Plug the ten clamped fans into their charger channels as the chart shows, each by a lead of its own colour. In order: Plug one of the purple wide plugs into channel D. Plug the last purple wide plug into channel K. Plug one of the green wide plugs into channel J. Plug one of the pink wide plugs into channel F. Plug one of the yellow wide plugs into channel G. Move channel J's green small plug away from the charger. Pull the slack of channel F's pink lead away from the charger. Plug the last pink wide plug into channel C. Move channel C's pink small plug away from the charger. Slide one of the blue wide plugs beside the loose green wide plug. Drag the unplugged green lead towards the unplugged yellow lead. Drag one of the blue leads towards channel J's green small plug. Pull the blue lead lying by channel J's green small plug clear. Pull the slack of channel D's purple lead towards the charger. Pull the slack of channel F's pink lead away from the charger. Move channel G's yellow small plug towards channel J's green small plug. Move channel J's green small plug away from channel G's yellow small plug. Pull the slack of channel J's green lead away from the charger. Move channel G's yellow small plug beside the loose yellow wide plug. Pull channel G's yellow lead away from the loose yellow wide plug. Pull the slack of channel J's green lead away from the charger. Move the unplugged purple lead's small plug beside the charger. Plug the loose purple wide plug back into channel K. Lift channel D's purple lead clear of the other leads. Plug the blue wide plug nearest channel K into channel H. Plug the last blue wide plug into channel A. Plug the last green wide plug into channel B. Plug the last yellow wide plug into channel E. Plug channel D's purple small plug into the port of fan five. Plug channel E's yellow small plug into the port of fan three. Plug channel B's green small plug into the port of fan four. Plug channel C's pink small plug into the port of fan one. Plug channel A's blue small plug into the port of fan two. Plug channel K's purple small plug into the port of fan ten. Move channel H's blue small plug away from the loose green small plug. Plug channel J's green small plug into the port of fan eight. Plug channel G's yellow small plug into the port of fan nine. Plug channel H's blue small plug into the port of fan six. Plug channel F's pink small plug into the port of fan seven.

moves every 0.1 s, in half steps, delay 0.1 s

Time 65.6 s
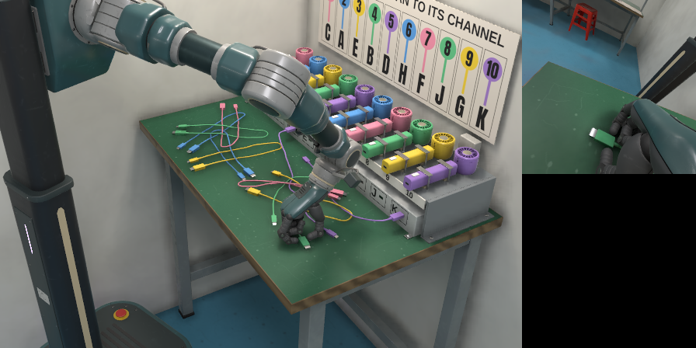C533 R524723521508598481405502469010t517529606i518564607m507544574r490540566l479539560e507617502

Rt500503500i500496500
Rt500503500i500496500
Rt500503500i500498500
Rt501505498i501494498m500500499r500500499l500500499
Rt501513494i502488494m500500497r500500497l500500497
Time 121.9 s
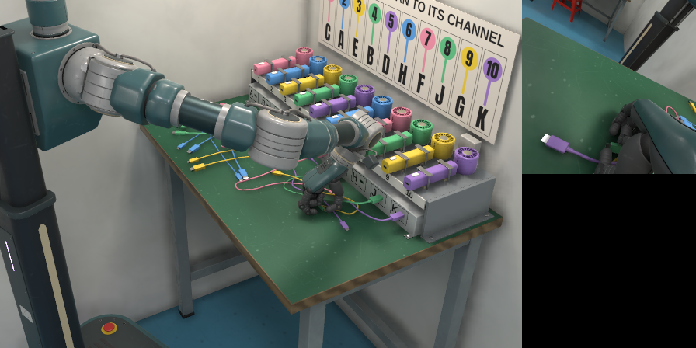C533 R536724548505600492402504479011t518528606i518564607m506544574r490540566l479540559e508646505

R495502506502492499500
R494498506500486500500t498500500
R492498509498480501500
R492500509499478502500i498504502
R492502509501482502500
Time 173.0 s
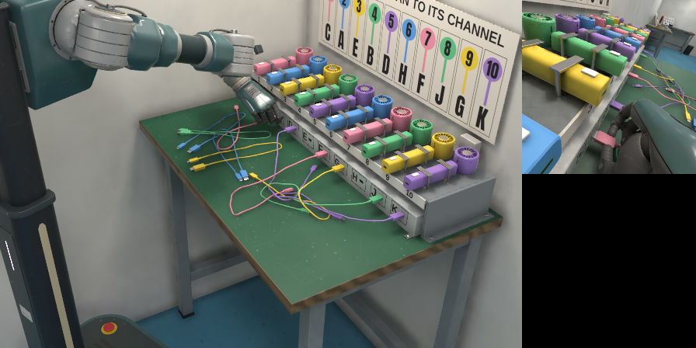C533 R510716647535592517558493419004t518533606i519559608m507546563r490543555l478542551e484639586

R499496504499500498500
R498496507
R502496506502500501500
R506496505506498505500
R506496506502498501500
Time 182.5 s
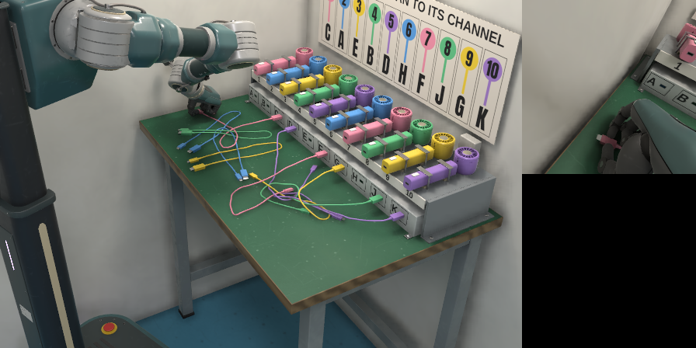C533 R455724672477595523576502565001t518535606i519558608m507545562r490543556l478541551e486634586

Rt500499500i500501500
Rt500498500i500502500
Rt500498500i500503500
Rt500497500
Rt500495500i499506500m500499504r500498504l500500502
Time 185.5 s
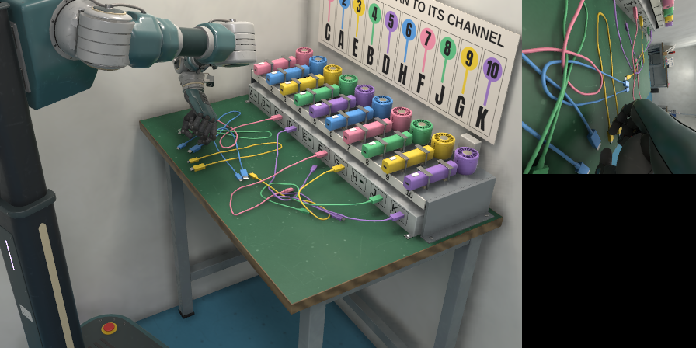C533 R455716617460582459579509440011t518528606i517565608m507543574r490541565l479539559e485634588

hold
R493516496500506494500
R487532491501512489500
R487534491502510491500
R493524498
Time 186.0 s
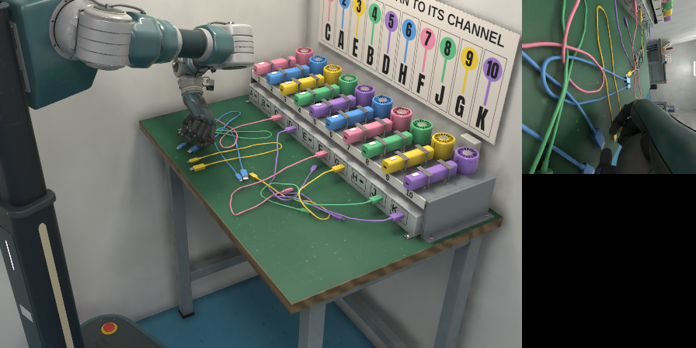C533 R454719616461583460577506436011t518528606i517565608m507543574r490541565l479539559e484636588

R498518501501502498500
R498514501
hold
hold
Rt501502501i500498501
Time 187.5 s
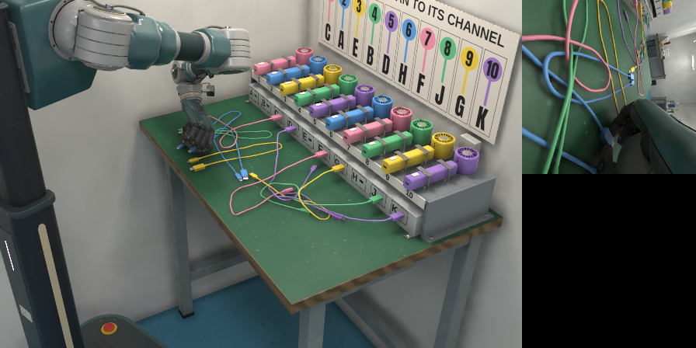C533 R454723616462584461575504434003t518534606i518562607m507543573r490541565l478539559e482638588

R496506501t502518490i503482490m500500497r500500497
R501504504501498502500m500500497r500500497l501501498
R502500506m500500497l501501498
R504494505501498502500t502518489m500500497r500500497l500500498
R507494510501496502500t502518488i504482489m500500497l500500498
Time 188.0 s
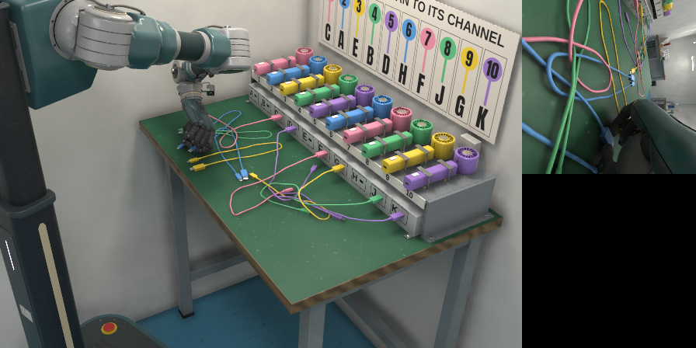C533 R454723617462584461576504435003t518535606i518561607m507543569r490541561l479540555e482638589

R510496514500496500500t501515491i503485492m500500497r500501497l500500498
R510498514500496500500t501510494i502489494m500500497r500501497l500501498
R510498514500494500500t501507496i502491496l500501498
R510498514m500501498r499501499
R511500515501496498500t500508496l500501499
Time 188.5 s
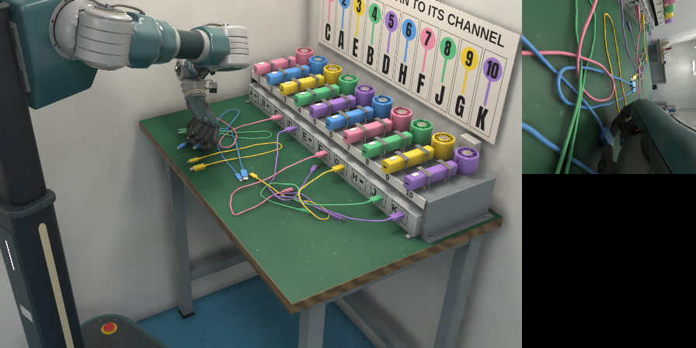C533 R457722620463584460578505438003t518534606i518561607m507543564r490541556l478541552e481637590

R511500515501496498500
R510500514500496500500
R508498514500496500500
R508498514
R505498509
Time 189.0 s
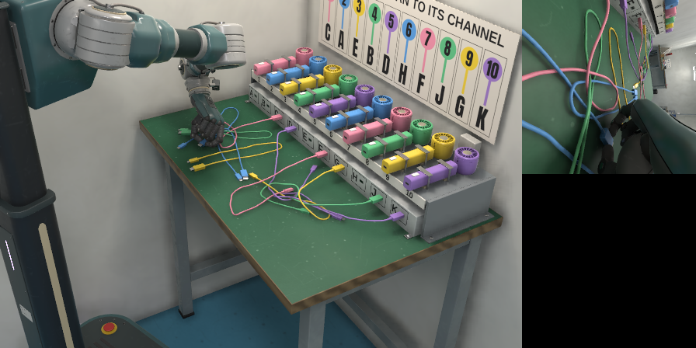C533 R460722624464584458580504440004t517534606i519561607m507544562r490542556l478542551e479637592

R501500502
hold
hold
hold
hold
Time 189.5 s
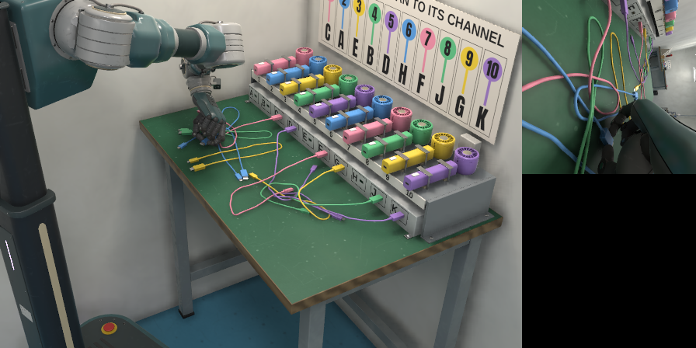C533 R461722625465584458580504441004t517534606i519561607m507544562r490542556l478542551e478637592

R504500505506494498500
R508498512511488497500
R509498516515486493500
R508498514517486493500
R508498512521486494500
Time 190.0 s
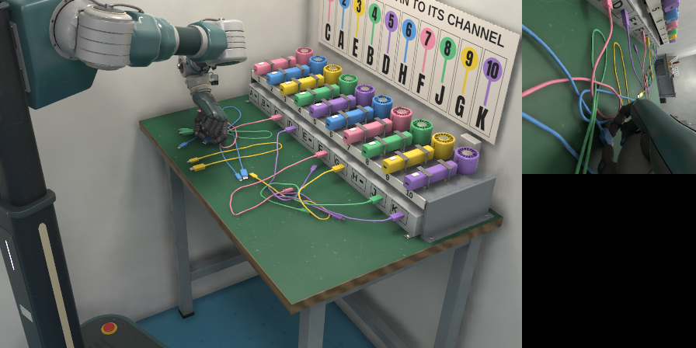C533 R463722627470588463585506448004t517534606i519561608m507544562r490542556l478542551e479635592

R508498512523486493500t502509496i501491496m500501500r500501500
R505500511523486493500
R505498511520486492500
hold
R499498502504496499500
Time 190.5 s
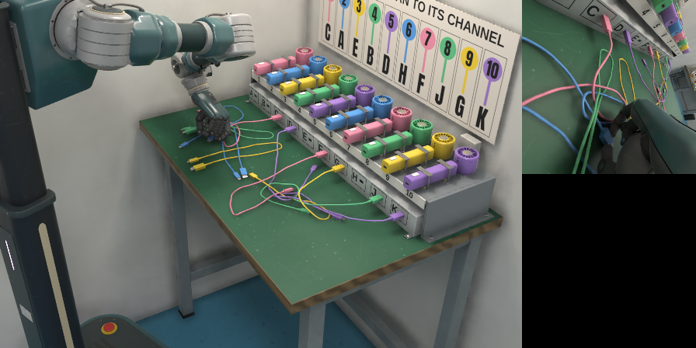C533 R466722631480595476591510460004t518534606i518561608m507545562r490543556l478542551e484631590

hold
hold
hold
R500500500486500502500
R500500500470500505500
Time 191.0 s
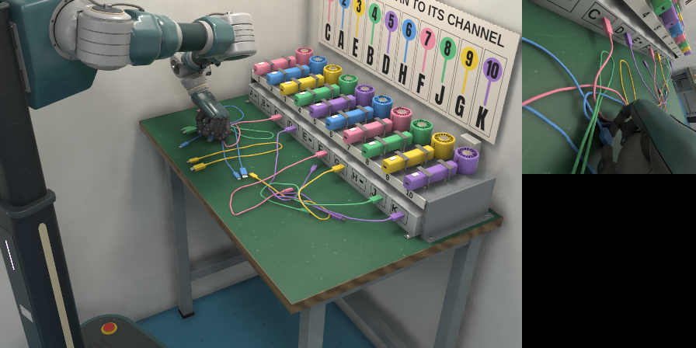C533 R466722631480595476591510461004t518534606i518561608m507545562r490543556l478542551e484630590

R497500503462500507500
R495498504465498509500
R499498504475498506500e458530519
R502498506487500504500
R502500508e483520505
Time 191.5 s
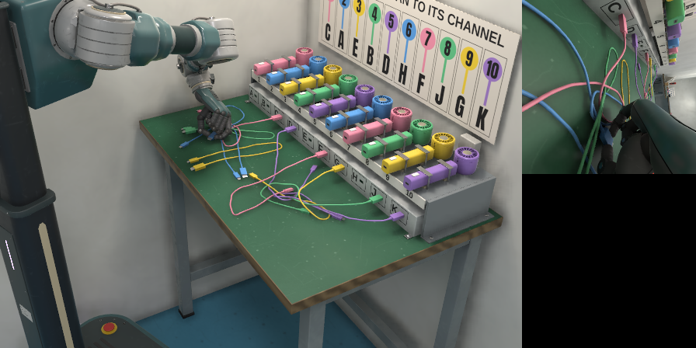C533 R466721631474584451591504459004t518534606i518561608m507545562r490543556l478542551e474635596

R503500511e486516502
R503500511499500498500e484516503
R503498510e485512505
R503498510e487510504
R503498510e489508503
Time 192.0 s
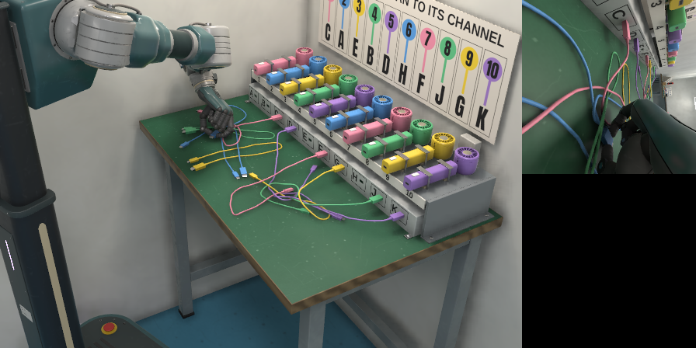C533 R467721634474583450591504459004t518534606i518561608m507545562r490543556l478542551e470639597

Re490506503
hold
hold
hold
R501500502505486503500
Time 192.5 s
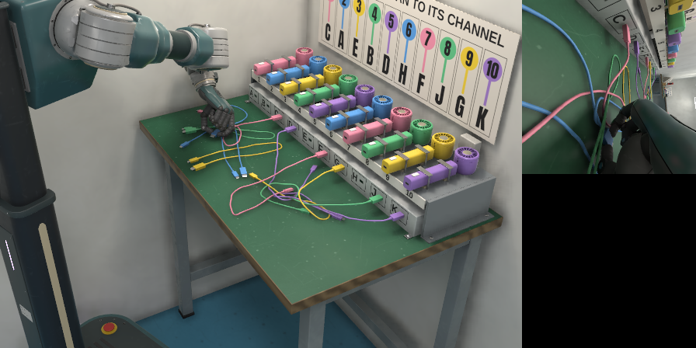C533 R468721635474583451591504459004t518534606i518561608m507545562r490543556l478542551e469640597

R502500506509474503500e521498487
R504500507511474501500
R502500506509478502500
R502498508506482500500
R500500508506486498500
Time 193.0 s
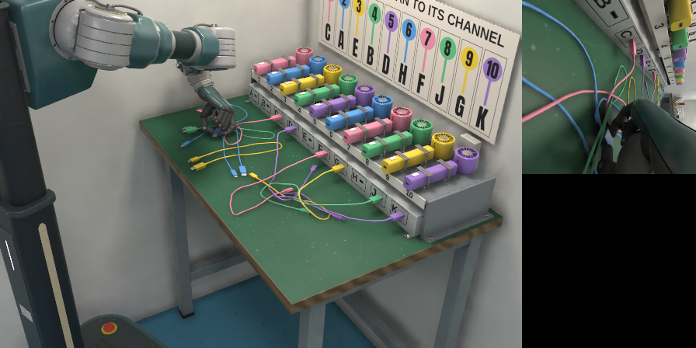C533 R469722636481586452597508477004t518534606i518561608m507545562r490543556l478542551e473639595

R500500508504488499500
R500498506504488499500
Rt501510495i502491495
R500500500
hold
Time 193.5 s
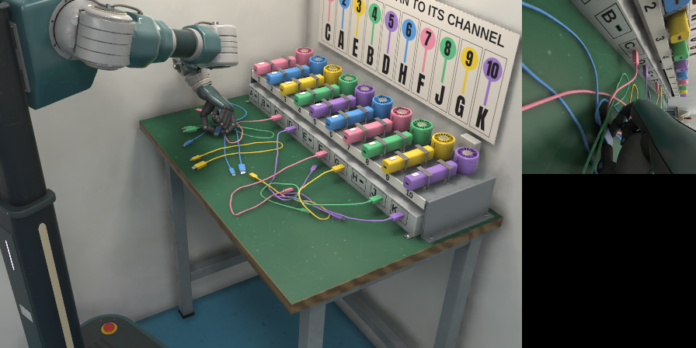C533 R470722638486587453599508486004t518534606i519561608m507545562r490543556l478542551e475638594

hold
Rt501512494i502489494
Rt501510495i501491495
Rt501512494i501489494
R498500501t501514493i501487493
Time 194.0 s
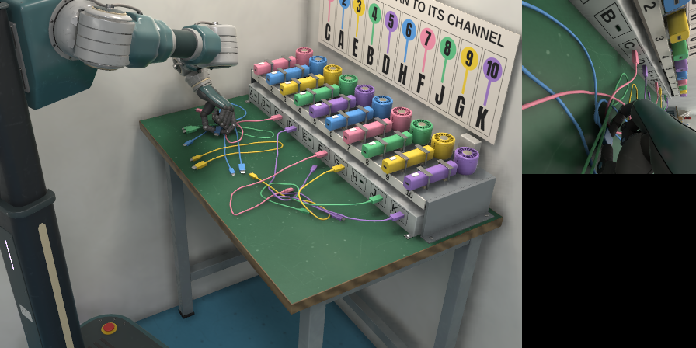C533 R470722638486587453599508486004t518534606i519560608m507545562r490543556l478542551e475638594

Rt501513493i502488494
Rt501510495i502491496r500501499
hold
Rt500511494i501490494
Rt500510495i501490495
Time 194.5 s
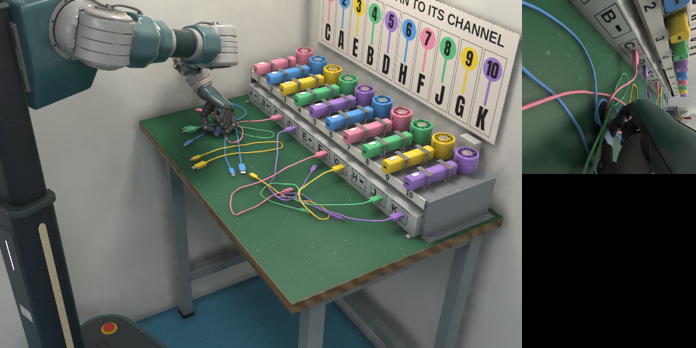C533 R470722638486587453599508486004t518534607i519560608m507545562r490544556l478542551e475638594

hold
Rt501510495
hold
hold
hold
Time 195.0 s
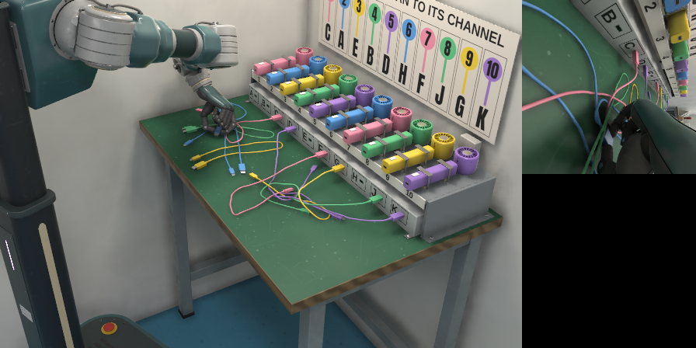C533 R470722638486587453599508486004t518534607i518560608m507545562r490544555l478542551e475638594

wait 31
R491498498500496500500
R484498496500494500500
R480496496500490500500
R480496496500488500500
R480496496500486500500
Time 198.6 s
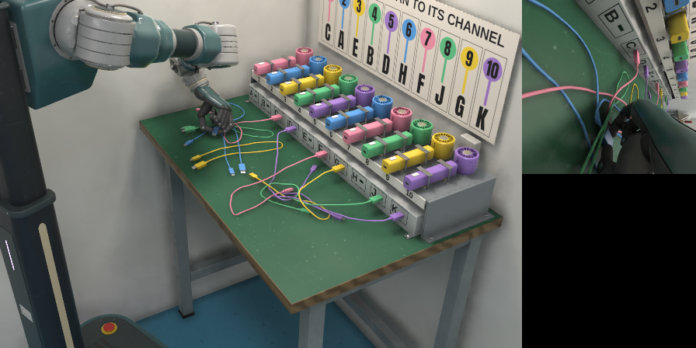C533 R468722638488587453599508490004t518534607i518560608m507545562r490544555l478542551e475638594

R478498496500484500500
R479498498500480500500
R480498498500480500500
R487498498
hold
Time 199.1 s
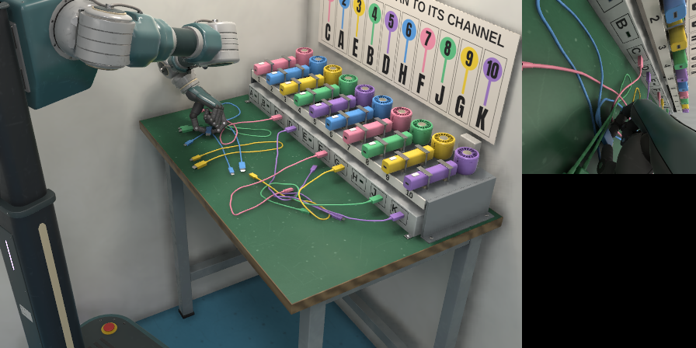C533 R463721637495587451600508505004t518534607i518560608m507545562r490544555l478542551e475636595

hold
R499500502500480500500
R501498502500458500500
R503496503500448500500
R505496503499448498500
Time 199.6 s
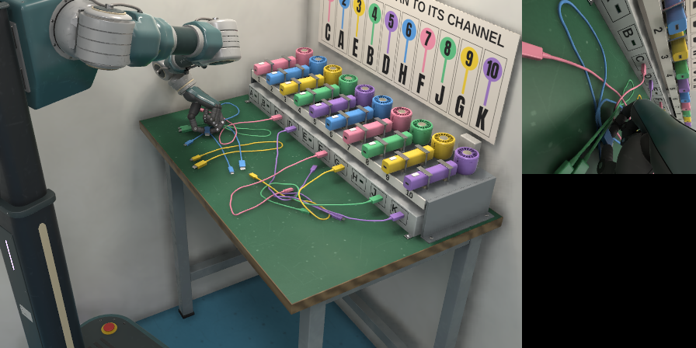C533 R463721637502587451598508520004t518534607i518560608m507545562r490544555l478542551e476635595

R506498505501448498500
R507500504501448498500
R507500504499450498500e525494480
R506498505499452496500e526502475
R502498501499470498500
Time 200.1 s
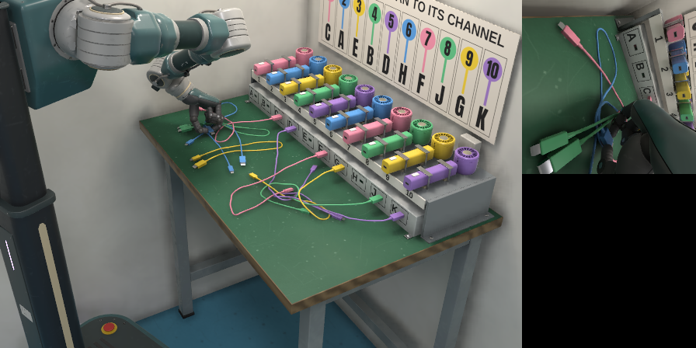C533 R466721639525587458579507561004t518534607i518560608m507545562r490544555l478542551e481630593

R498498501502488499500
hold
hold
hold
hold
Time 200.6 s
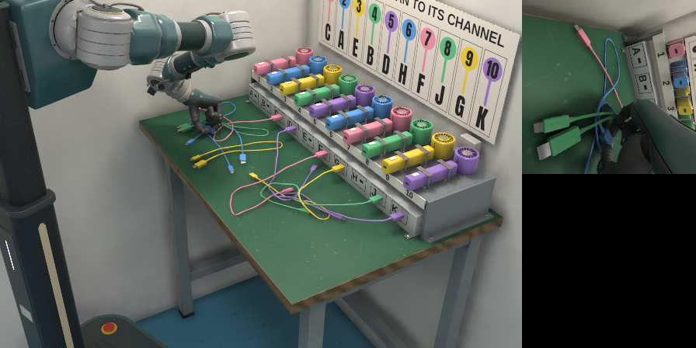C533 R467721639531587462570506571004t518534607i518560608m507545562r490544555l478542551e483630591

hold
R495500504498502499500
R490502507
R486502508498504499500
R488502508499504498500
R492504507499504498500
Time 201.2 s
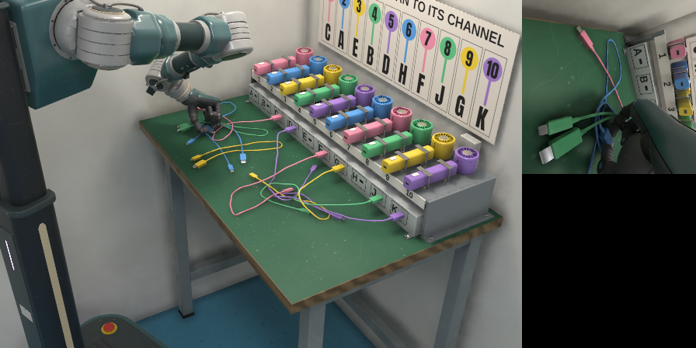C533 R466721640531586460570507571004t518534607i518560608m507545562r490544555l478542551e481631592

R493506504
hold
hold
hold
hold
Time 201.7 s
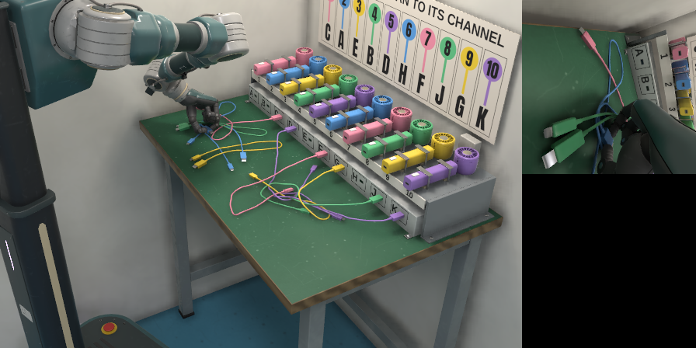C533 R465722641531586459572507569004t518534607i518561608m507545562r490544555l478542551e479632593

Rt501508496i502492496m500500501r500499501l500500501
Rt500501500i500498498m500499505r500499502l501499504
Rt499494500i499506499m500497508r500496506l501498506
Rt500492501i499508500m500499507r500498509l501498507
R498500499t500491501i499509500m499500506
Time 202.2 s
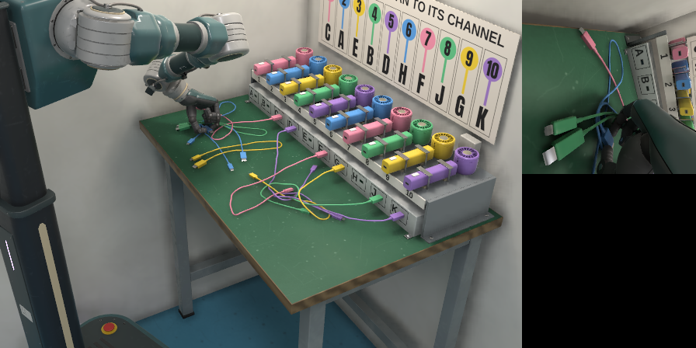C533 R465722641531586459572507569005t517533606i518562607m507544567r490542558l479541554e479632593

Rt500492500i500504500m499501505r500500504l500499503
Ri500501500m500500503
Rt500496499r500500501
R498492499
R498478501500502500500t500499500
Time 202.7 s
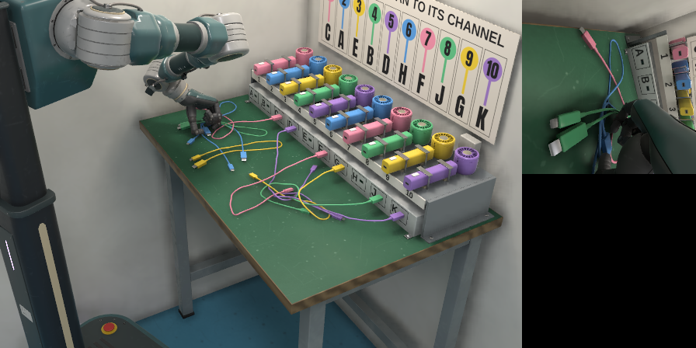C533 R465722641531586459572507569019t517522606i517569608m506543574r490540566l478539560e479632593

R496464501502516501500t500502500
R492456500507536504500t500503500
R488460502508552506500t500503500
R488470502508560506500
R488484502507562504500
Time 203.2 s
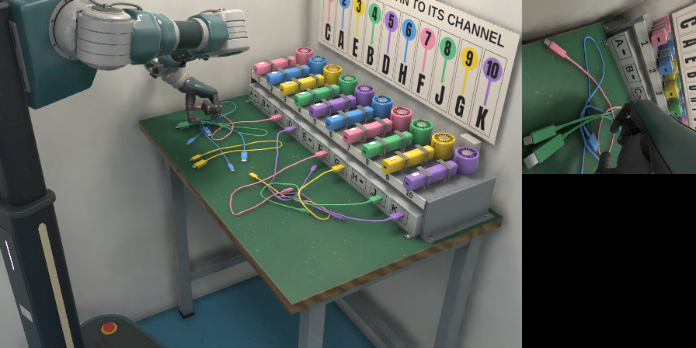C533 R463713641517589457588506547017t517524606i517569608m506543574r490540566l478539560e480630593

R490494501505562503500
R490498501504562501500
R490498501504562501500
R489498499504562501500
R490498501504560499500
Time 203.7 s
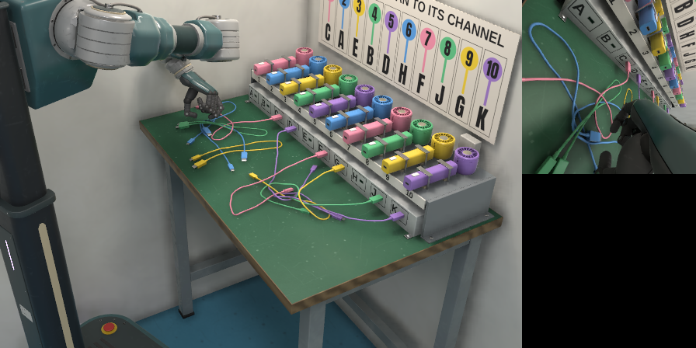C533 R460712642491591460600507494017t517525606i517569608m506543574r490540566l478539560e476634595

R490500501504560499500
R490500501506562498500
R488500502504562499500
R487502504502562499500e482508510
R483504505500562500500
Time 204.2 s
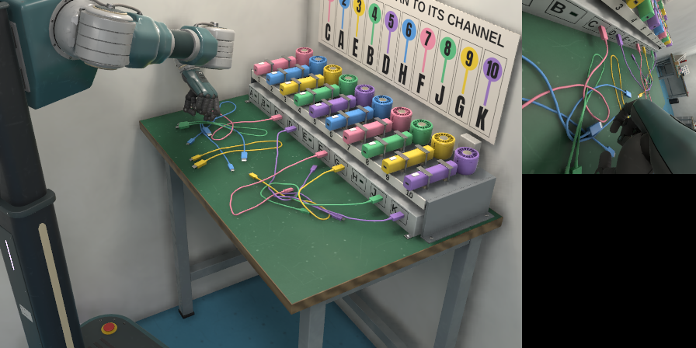C533 R457712643475592472585507448017t517525606i517569608m506543574r490540566l478539560e472639596

R483504507500562500500
R481504506500560500500
R483504505500560500500
R483506505500562500500e499504498
R485506505500562500500e506502494
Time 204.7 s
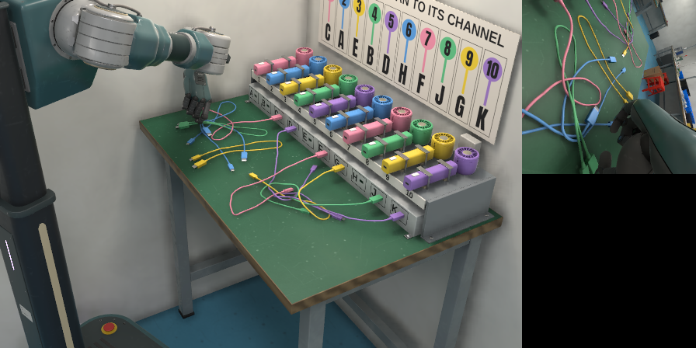C533 R452714646463592491540507409017t517525606i517569608m506543574r490540566l478539560e469642596

R487502506500548500500
R492502502501526502500
hold
hold
hold
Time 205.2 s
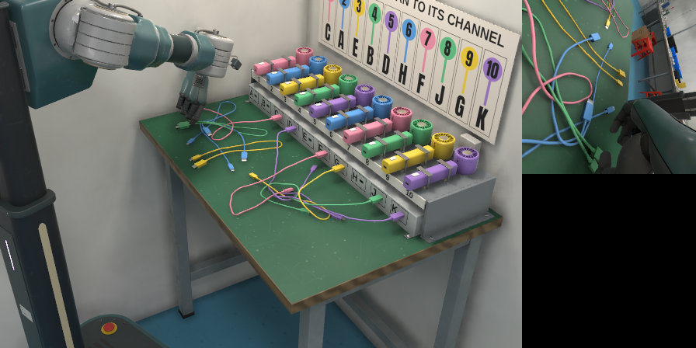C533 R450714647462592502513507401017t517525606i517569608m506543574r490540566l478539560e470643595

hold
hold
R499498496
hold
hold
R498500499
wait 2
Re500486508
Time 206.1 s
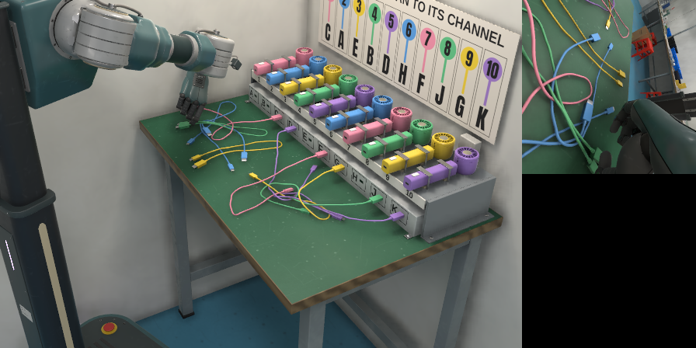C533 R450714647461592502513507401017t517525606i517569608m506543574r490540566l478539560e471643595

Re502472514
Re503464516
Re499464519
Re497464518
Re493464519
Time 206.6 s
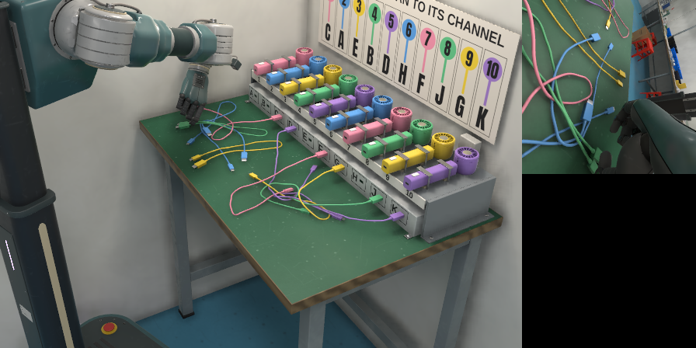C533 R450715647462592502513507401017t517525606i517569608m506543574r490540566l478539560e472636597

R497498497e493466517
Re489468520
R497504503499500502500
R494514514498504507500
R489524520499506511500
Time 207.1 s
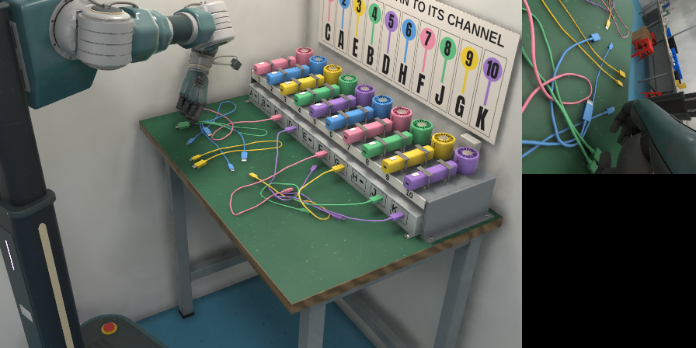C533 R450715647461592502513507401017t517525606i517569608m506543574r490540566l478539560e470628601

R490528522499506511500
R490526516500504508500
R492524509
R493520498498500501500
R493518490496500501500
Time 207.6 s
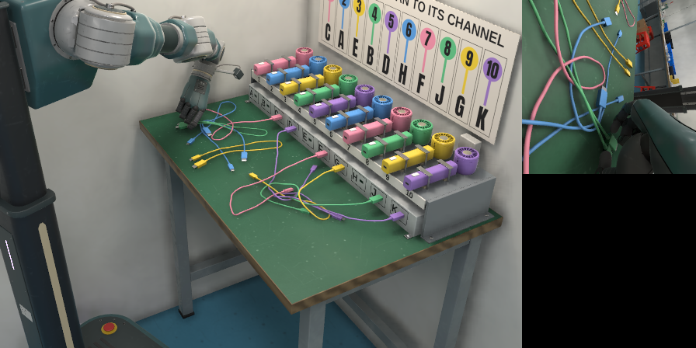C533 R448721652454589503508507401017t517525606i517569608m506543574r490540566l478539560e456638604

R493512492e473510502
R499506496502502499500e490498503
R500504500i499502503
Re495500497
R499506496502500499500i500502502
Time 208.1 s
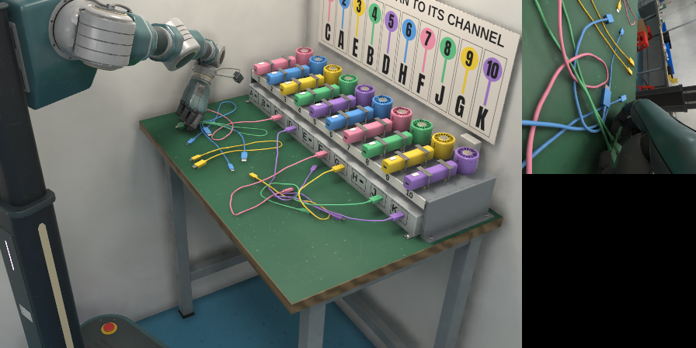C533 R448723652454589502508506401016t517525606i517568606m506543574r490540566l478539560e448641606

Ri500501503e506498498
hold
hold
hold
Rt500503501i500497502
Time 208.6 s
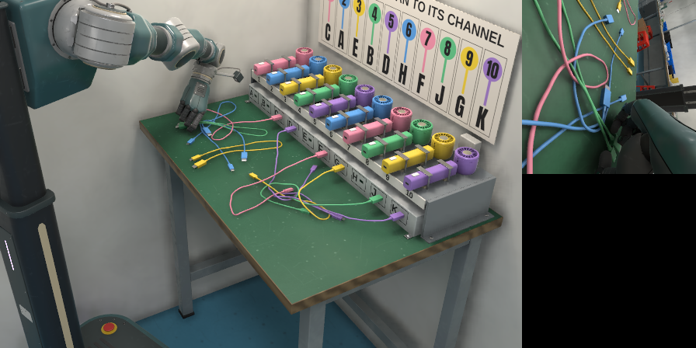C533 R448723652454589502508507401016t517525606i517569607m506543574r490540566l478539560e448641606

Rt500505500i500496501
Ri500496501
Ri500495501
Rt500499499i500499500
Rt500502498i501495498m500500498r500500498l501500499
